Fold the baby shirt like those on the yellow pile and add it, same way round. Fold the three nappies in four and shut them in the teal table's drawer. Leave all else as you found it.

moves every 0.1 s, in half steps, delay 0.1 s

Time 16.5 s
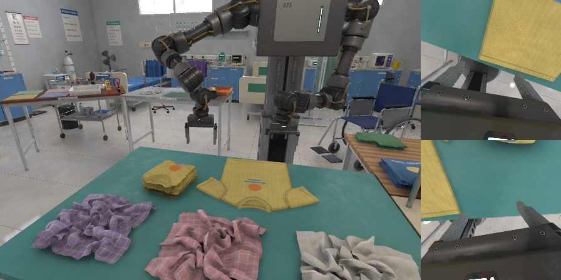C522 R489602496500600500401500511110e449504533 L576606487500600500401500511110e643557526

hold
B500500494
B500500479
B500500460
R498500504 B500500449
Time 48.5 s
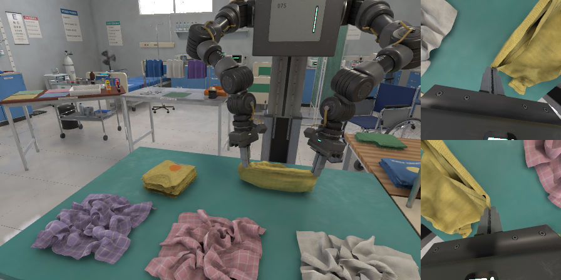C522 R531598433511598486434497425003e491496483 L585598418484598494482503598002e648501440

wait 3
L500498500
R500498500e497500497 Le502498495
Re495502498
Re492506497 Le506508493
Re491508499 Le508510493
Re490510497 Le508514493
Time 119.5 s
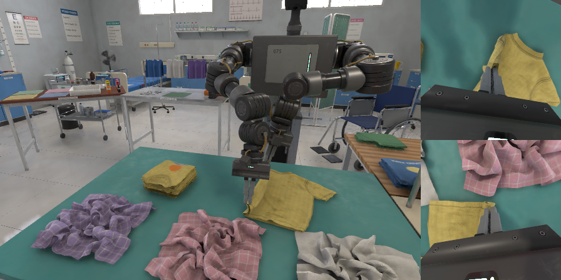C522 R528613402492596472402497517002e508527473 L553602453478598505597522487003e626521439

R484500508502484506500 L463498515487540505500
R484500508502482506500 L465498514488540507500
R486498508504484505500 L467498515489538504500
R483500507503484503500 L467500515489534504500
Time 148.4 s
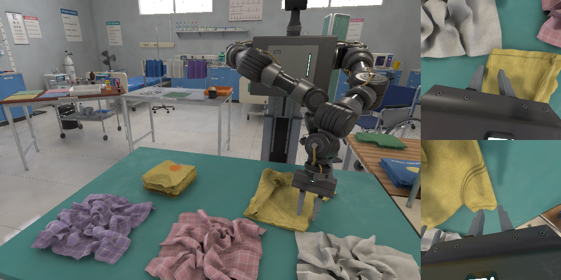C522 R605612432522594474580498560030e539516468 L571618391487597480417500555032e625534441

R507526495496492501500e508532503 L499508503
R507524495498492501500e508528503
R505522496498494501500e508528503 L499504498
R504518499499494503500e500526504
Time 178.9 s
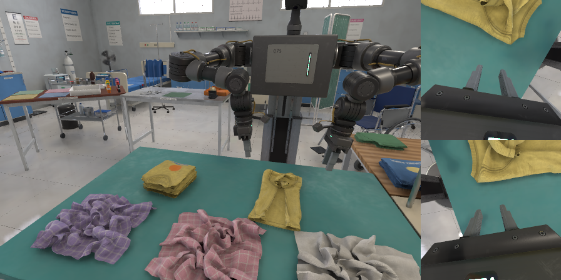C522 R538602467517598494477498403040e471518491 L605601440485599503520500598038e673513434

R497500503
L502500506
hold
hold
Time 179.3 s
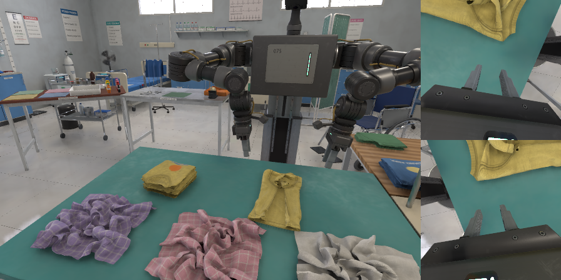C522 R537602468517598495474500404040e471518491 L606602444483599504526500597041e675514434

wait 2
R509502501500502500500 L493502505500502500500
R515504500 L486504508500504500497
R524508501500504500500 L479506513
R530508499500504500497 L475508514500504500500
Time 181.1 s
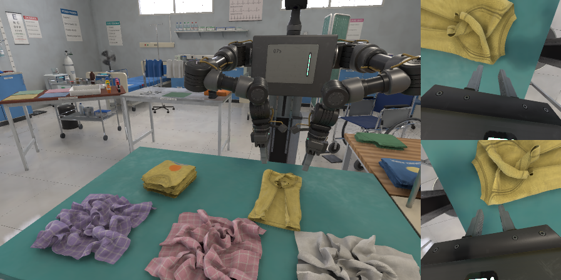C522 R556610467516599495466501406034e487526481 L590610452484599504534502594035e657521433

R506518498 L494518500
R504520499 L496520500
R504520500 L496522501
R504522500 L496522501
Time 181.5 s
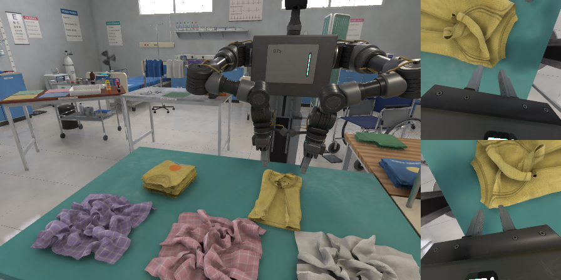C522 R558613467516599495465501406034e489529481 L589613452483599504534502594035e655523434

R504518499 L496518501
R502516499 L498516501
R502512499 L498514501
R500510500 L500510500
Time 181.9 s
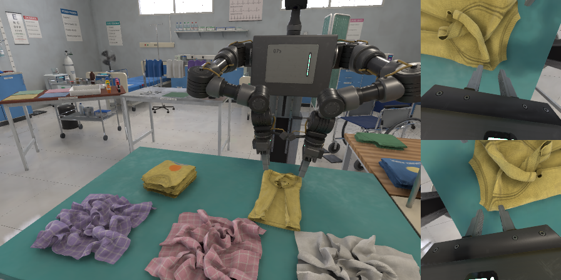C522 R558617467517599495465501406034e490532481 L589617453484599504534502594035e654526434

R500506500 L500504500
hold
hold
hold
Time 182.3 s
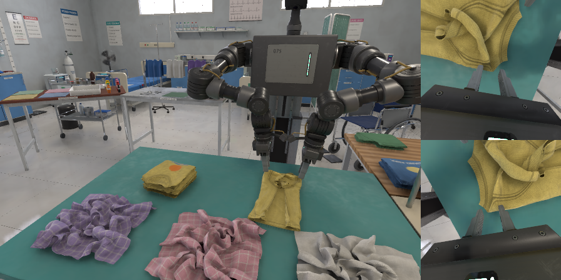C522 R558619467517599495465501406034e490533481 L589618453483599504534502594035e654527434

R500500500 L500502500
R500502500 L498504501
R502504499 L498506501
R502506499 L498506501
R502506499 L500506500
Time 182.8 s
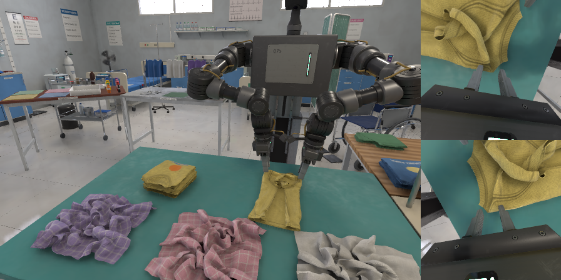C522 R558619466517599495465501406034e490533481 L588619453483599504534502594035e654528434

R501506502 L501506502
R501506502 L501506502
R501506502 L498506501
R500506500 L498506501
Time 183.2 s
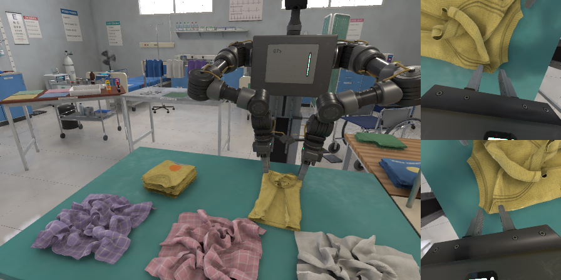C522 R559620466517599495465501406034e490534481 L588620453483599504534502594035e654529435

R500504500 L498506501
R500504500 L500506500
R502506499 L500506500
R502506499 L500506500
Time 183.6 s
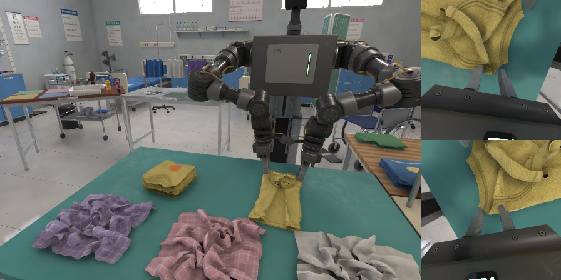C522 R559621466517599495465501406034e490535482 L588621453483599504534502594035e654529435

R502506499 L500506500
R500506500 L498506501
R500506500 L498506501
R500504500 L498506501
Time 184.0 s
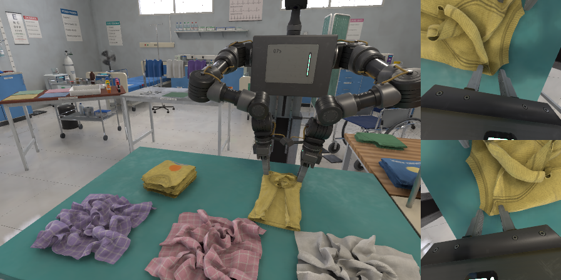C522 R559622466517599495465501406034e491536482 L588623453483599504534502594035e654530435

R500504500 L500506500
R502506499 L500506500
hold
R500504500500500500495 L500506500502500499494
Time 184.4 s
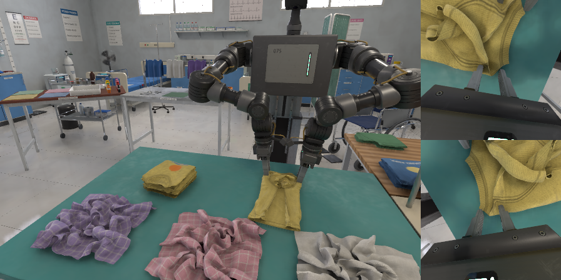C522 R559623466516599495465501406034e491536482 L588623453483599504534502594035e653531435

hold
hold
hold
R501504502502500499495 L501504502500500500495
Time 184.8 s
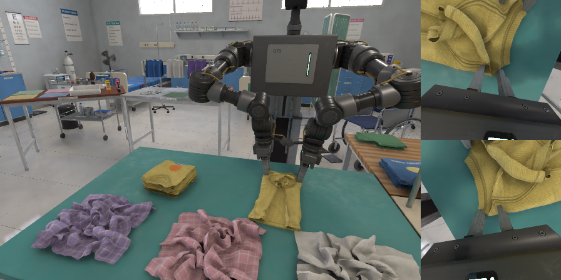C522 R559623466516599495465501406029e491536482 L588623453483599504534502594029e653531435

hold
R501506502 L501506502
hold
R501504502502500499494 L501506502502502499495
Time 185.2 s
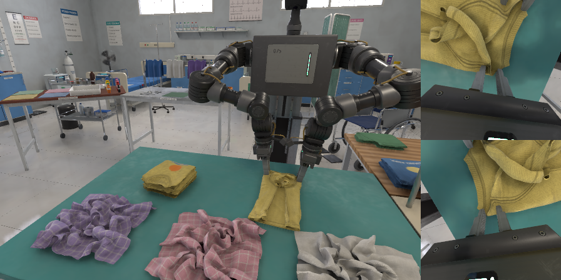C522 R559623466517598495465501406024e491536482 L588623453483598503534503594025e653531435

hold
hold
R500506500
R500506500500500500496 L501504502502500499494
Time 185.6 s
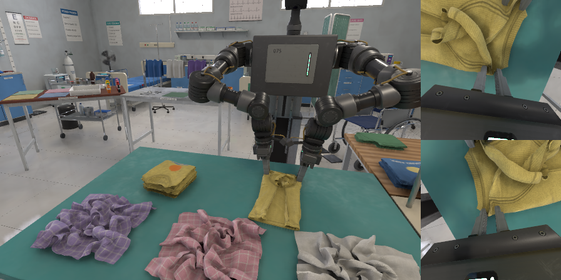C522 R559623466517598495465501406018e491536482 L588623453483598504535502594020e653531435

hold
R501504502 L501506502
hold
R501506502502500499495 L501506502502500499496
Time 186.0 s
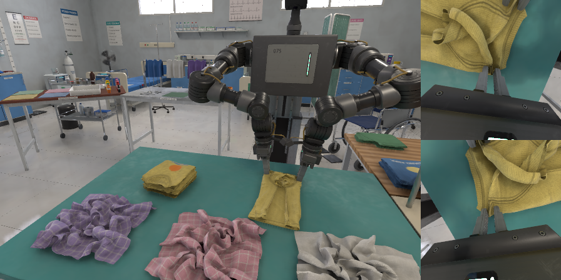C522 R559623466517598494465500406015e491536482 L587623453483598504535502594014e653531435

hold
hold
hold
R501504502502498499495 L503506501500500500495
R501504502502498499495 L501506502500500500495
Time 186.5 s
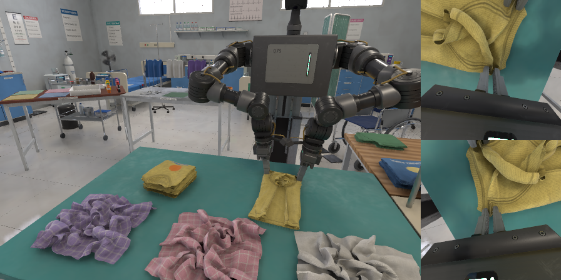C522 R559623466517598494465501406010e491536482 L587623453483598504535502594011e653531435

hold
R500506500
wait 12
R500504500
hold
R500506500
hold
hold
hold
hold
hold
hold
hold
hold
hold
R500504500
hold
R500506500
hold
hold
hold
hold
hold
hold
hold
hold
hold
hold
hold
R500504500
hold
R500506500
hold
hold
hold
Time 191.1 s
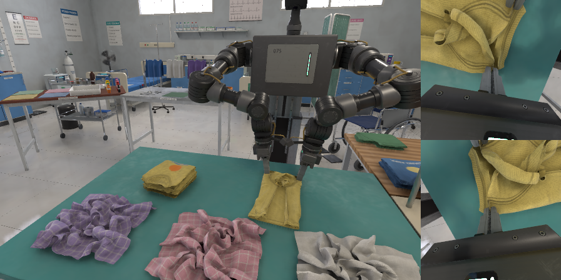C522 R559623466517598495466501406002e491537482 L587623453483598504535502594004e654531435

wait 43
R499500498 L499500498
hold
hold
R500502500 L500502500
hold
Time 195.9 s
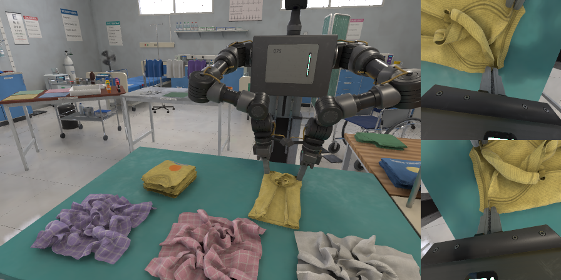C522 R559623466517598495466502406002e491536482 L587623453483598504535502594004e653531435

hold
R500502500500500500506 L500502500500500500505
hold
R500502500500500500495 L500502500500500500495
hold
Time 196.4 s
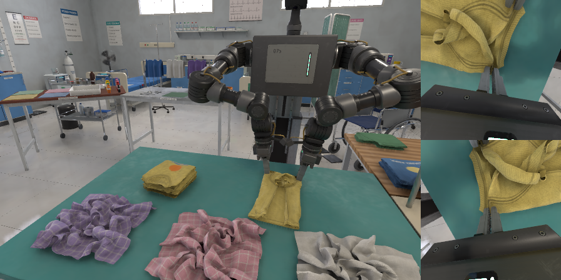C522 R559623466517598495466501406007e491536482 L587623453483598504535502594008e653531435

hold
hold
hold
hold
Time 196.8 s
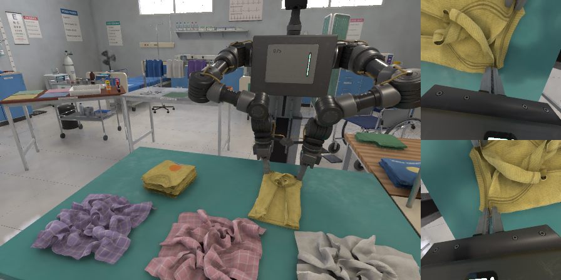C522 R559623466517598495466501406002e491536482 L587623453483598504535502594003e653531435

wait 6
R501496504 L503496503
R502490506 L504490505
R503484507 L505484507
R501480508 L505480507
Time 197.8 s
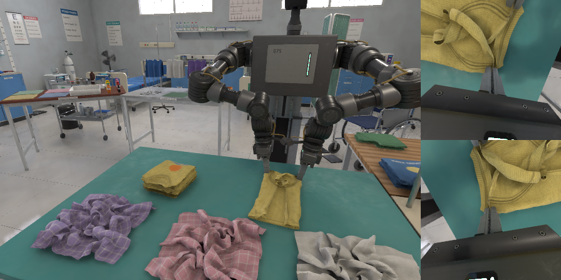C522 R559622467517598495466502406002e491536482 L588622453483598504535502594003e654530435

R503482512 L505482513
R506486515498500501500 L507486517
R508490520 L506490521498498501500
R510492524496502501500 L508492525
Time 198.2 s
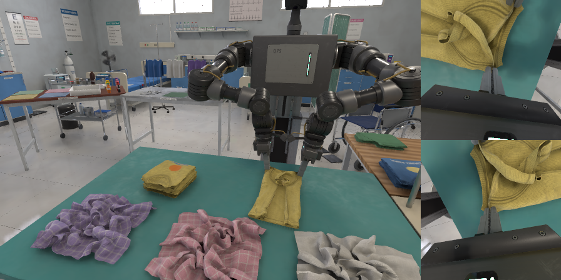C522 R560619469517598495466501406002e490534481 L589619455483598504535502594003e655529435

R511494528496502501500 L509494529496500501500
R512494530496500501500 L511494528496500500500
R511494528496500501500e512492491 L511494528496500500500
R510494524496500501500e515484488 L508494525496500501500
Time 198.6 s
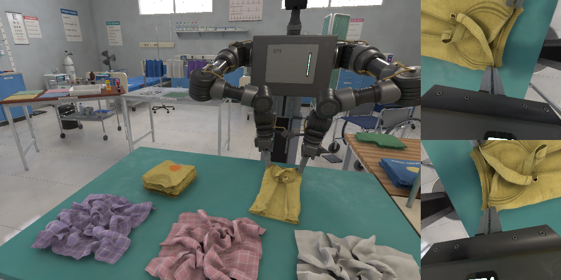C522 R562618473516598492465499406002e492535481 L590618460482598502535504594003e655529435

R507494519e515478488 L505494519
R505490513e513474489 L505492513498500501500
R501486504 L501488504
R499484498 L499484498
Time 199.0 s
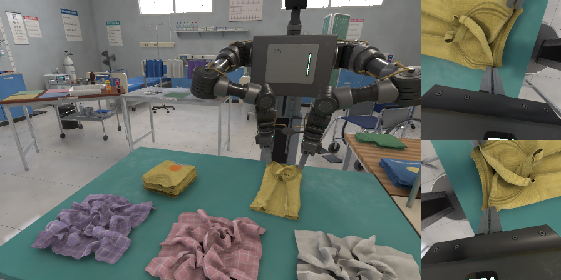C522 R563616477516598491465497406002e494531479 L592616464482598500534506594003e654528435

R496478491504500499500 L496478491504500499500
R494474485506500500500 L495472487506500498500
R492468480506500500500 L493470481507500497500
R490466476507500497500 L492468480507500497500
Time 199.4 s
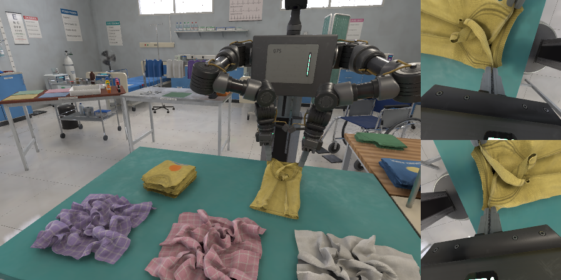C522 R563612476516598493465499406002e494527478 L591613463482598502534505594003e654525434

R490466474507500497500 L492468475508500499500
R489468472509498496500 L490468474510502498500
R491470471510498498500 L490472474510502498500
R488474470510498498500 L492476473509500496500
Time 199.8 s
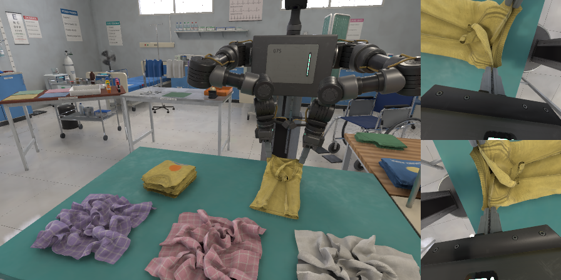C522 R561606471518598498465504406002e491522478 L590607458484598507535499594003e655520433

R488478468510500498500 L492480473509500496500
R488480468509500496500 L488480470510500498500
R487482467511500496500 L487482467512502497500
R485480463514500497500 L486482465514502497500e482478498
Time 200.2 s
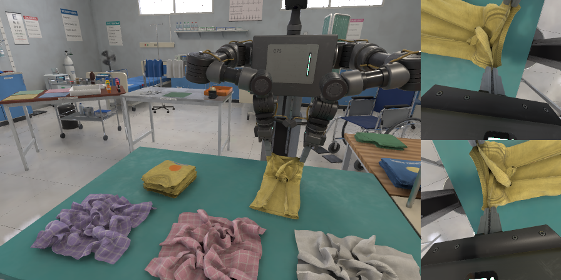C522 R559602465519598504466511406002e489518479 L588602453486598514535492593003e655517433

R486482458516498496500 L485484463514502497500
R485482456514498497500 L485484461514500497500
R485488456514498497500 L486488460514500497500
R483488457512500497500e520474490 L484488459511500496500
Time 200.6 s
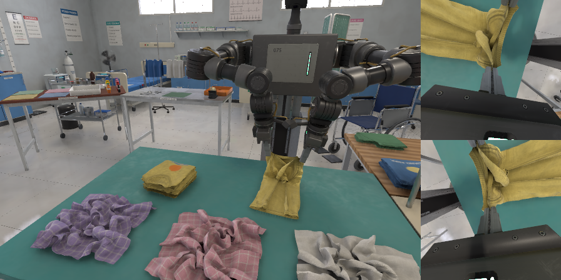C522 R556598458522597513468520407002e490515478 L585599446488597522536483592003e652514433

R483492457509500496500e521466487 L484492459509502496500
R483494457506500498500 L484494459
R484498455 L484498459504500499500
R484504455503500501500 L486506458
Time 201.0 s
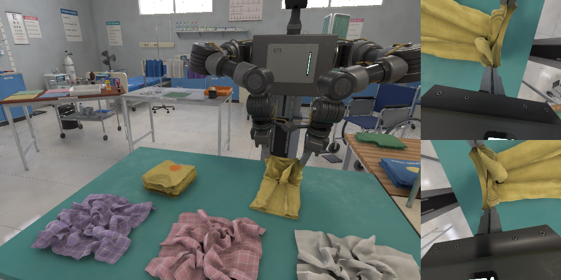C522 R553597450523595520468526409002e494510476 L582598439490595529536476590003e645512434

R483510451 L485510456502500499500
R480516450502500499500 L484514453
R480520450 L484518453
R480522450 L482522453
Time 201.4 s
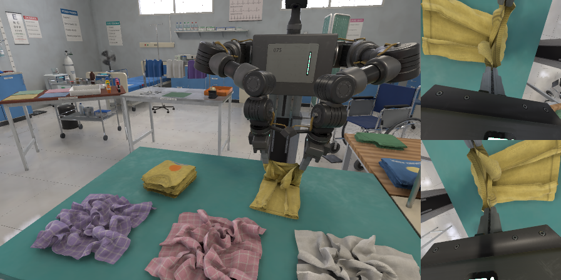C522 R550598441523595521468528409002e500510474 L579599431491595530536475590003e638512435

R481524452 L482524455500500500500
R484526455501500502500 L485524456
R486524460 L487524462
R488522464 L488522468
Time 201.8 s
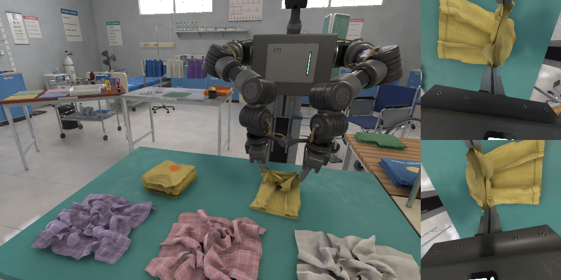C522 R546603432524595521469528409002e509513471 L576603422490595531536475590003e628514438

R489518472500500500500 L490516474
R492514480 L492510480
L496506489
R499502496
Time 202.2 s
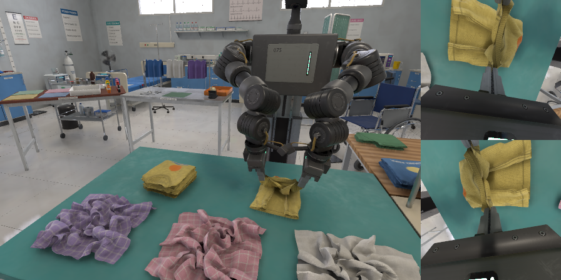C522 R544606426524595522469529410002e518516469 L574607417490595531536475590003e618518442

L500500500502500499500
hold
hold
hold
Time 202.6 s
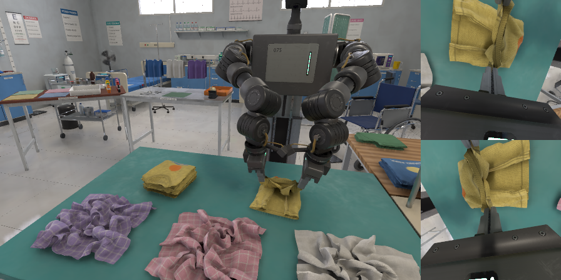C522 R544606425524595522469529409002e519517469 L574607416491595531536474590003e616518443

R500500500
R499502496498500501500 L499502496498500501500
R496504491496500500500 L497506493496500501500
R494508485494500500500 L494508485493498503500
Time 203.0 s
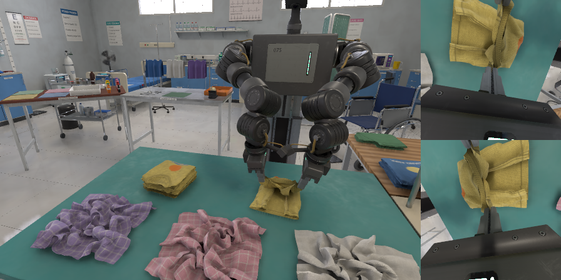C522 R544607425523595521469528409002e519517469 L574607416490595531536475590003e616519443

R493510481491502499500 L493510481491498506500
R492512480489502500500 L493512477491498506500
R490514476487502501500 L495514476491498506500
R490514476489502500500 L490512476490498506500
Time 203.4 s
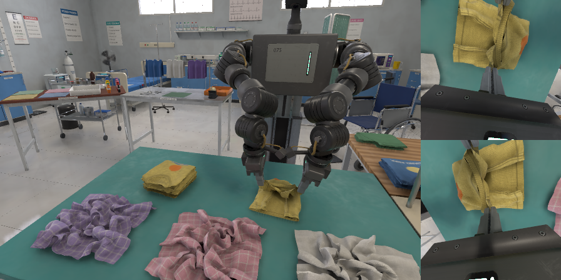C522 R543609421524596515468523408002e518518470 L573609412487596526536480591003e617520442

R490516476489502500500 L491512478489498504500
R491514478489502500500 L491512478489500504500
R491514478488500503500 L492514480491500504500
R492512480490500502500 L493512481491500504500
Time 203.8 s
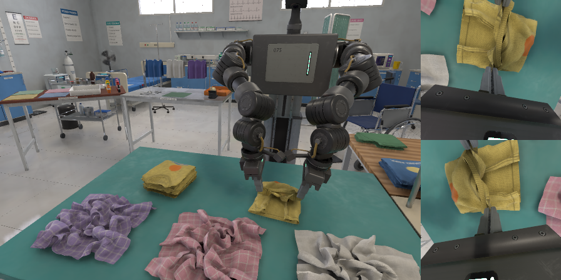C522 R541611417524597508467516407002e517520470 L571612408484597519536488593003e618521442

R493512481491500504500 L493512483491498504500
R493512483493502503500 L495512483491498504500
R493512483493502503500 L495512481493498503500e500510500
R493512483492502501500 L495512481492500501500
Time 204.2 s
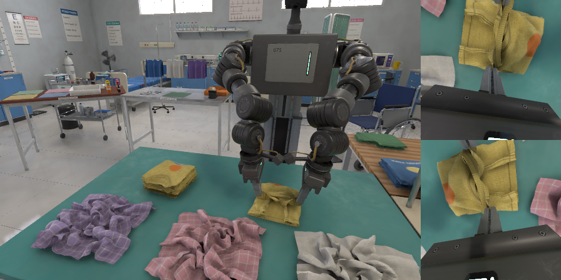C522 R539614414522598503466510406002e517521470 L570614405482597513535494593003e619523442

R493512483492500501500 L493510483492500501500
R494510485493500503500 L494508485492500501500
R496510489494500502500 L496508489494498502500
R498506490494500502500 L497508493
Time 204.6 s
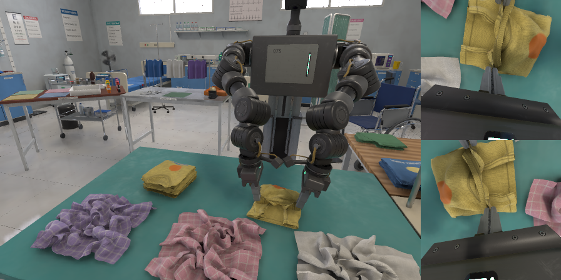C522 R538616411521598498466506406002e516524470 L569616401481598509535498594003e618525443

R497504493 L498506494496500501500
hold
L499500498
hold
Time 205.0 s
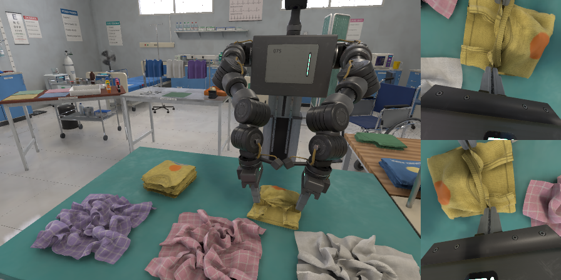C522 R538617409520598496466504406002e517524470 L568617401480598507535500594003e618526443

hold
hold
R501494504 L501494502502500499500
R503486507502500499500 L502486506
R504476511504500499500 L504476511504500499500
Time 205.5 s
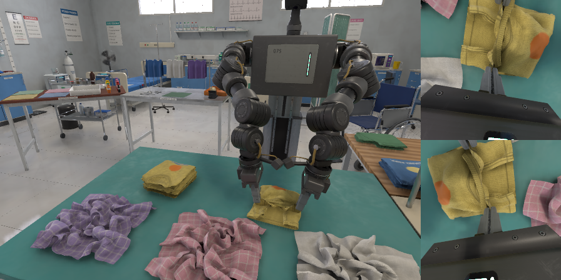C522 R538617410520598496466504406002e516524470 L568617401480598507535500594003e618525443

R504470516506500500500 L507472517506500498500
R507466519506500500500 L507466519506500498500
R510464524506500500500 L508464520506500498500
R510460524506500500500e474462504 L510462524506500498500
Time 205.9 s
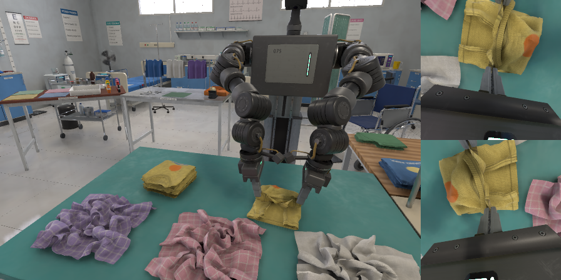C522 R539612412521598499466507406002e514520470 L569612403481598510535497594003e620521441

R509460529e469462504 L510460526506500498500
R509460529506498500500e476464505 L511460528505502496500
R512460530e474468506 L509460529506502498500
R510466531 L510468531
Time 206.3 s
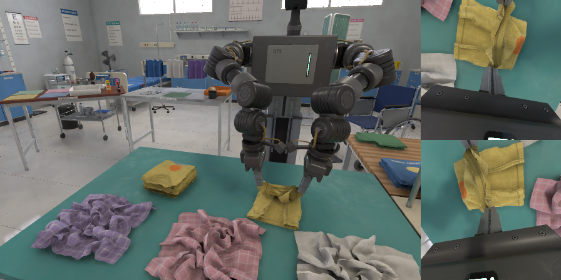C522 R541604417521598502466510406002e508513471 L571604407483598513535494593003e626515438

R511464528502500499500 L511466528502500499500
R512470530 L512472530501500497500
R512472532503500501500 L512474530
R511474534 L512474532
